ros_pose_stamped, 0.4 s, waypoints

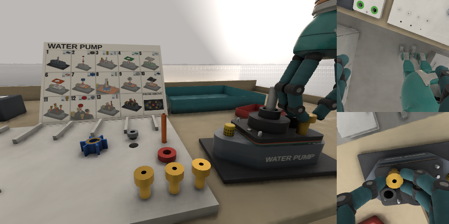R 280 -372 111, -1 0 -100, 48 88 0, 20, tips 0 -19 144, 12 19 146, -12 18 146. L 344 275 398, 0 0 -100, 0 -100 0, 126, tips 0 75 145, 12 -74 147, -12 -74 147. Base. Head -29 18. Camera 190 -45 188, 83 -45 -31, -48 -88 0
right_pose: {position: {x: 0.2803, y: -0.3723, z: 0.1112}, orientation: {x: -0.245, y: -0.969, z: 0.001, w: 0.005}}
right_gripper: {position: 0.0202}
right_thumb: {thumb_x: 0.0000, thumb_y: -0.0189, thumb_z: 0.1444}
right_index: {index_x: 0.0115, index_y: 0.0188, index_z: 0.1459}
right_middle: {middle_x: -0.0115, middle_y: 0.0181, middle_z: 0.1458}
left_pose: {position: {x: 0.3437, y: 0.2755, z: 0.3977}, orientation: {x: 1.000, y: 0.001, z: 0.000, w: 0.000}}
left_gripper: {position: 0.1261}
left_thumb: {thumb_x: 0.0000, thumb_y: 0.0751, thumb_z: 0.1454}
left_index: {index_x: 0.0115, index_y: -0.0741, index_z: 0.1465}
left_middle: {middle_x: -0.0115, middle_y: -0.0741, middle_z: 0.1465}
base: {forward: 0.0000, left: 0.0000, turn_left: 0.000}
head: {pan: -0.499, tilt: 0.319}

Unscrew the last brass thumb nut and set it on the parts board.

right_pose: {position: {x: 0.2803, y: -0.3723, z: 0.1112}, orientation: {x: -0.104, y: -0.995, z: 0.001, w: 0.005}}
right_gripper: {position: 0.0013}
right_thumb: {thumb_x: 0.0000, thumb_y: -0.0059, thumb_z: 0.1394}
right_index: {index_x: 0.0115, index_y: 0.0067, index_z: 0.1430}
right_middle: {middle_x: -0.0115, middle_y: 0.0068, middle_z: 0.1426}
left_pose: {position: {x: 0.3437, y: 0.2754, z: 0.3977}, orientation: {x: 1.000, y: 0.001, z: 0.000, w: 0.000}}
base: {forward: 0.0001, left: 0.0000, turn_left: 0.000}
head: {pan: -0.496, tilt: 0.317}
